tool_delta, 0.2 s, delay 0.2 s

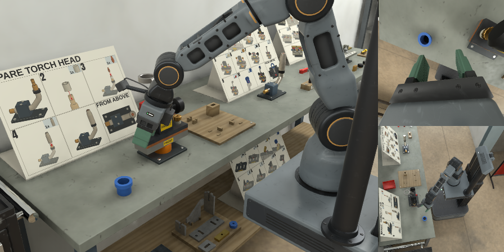R -110 472 891, -35 93 5, 18 2 98, 59. Base. Camera 616, 0 45 89, 100 -1 0

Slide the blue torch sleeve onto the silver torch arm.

R510456545508508474500 B500500500
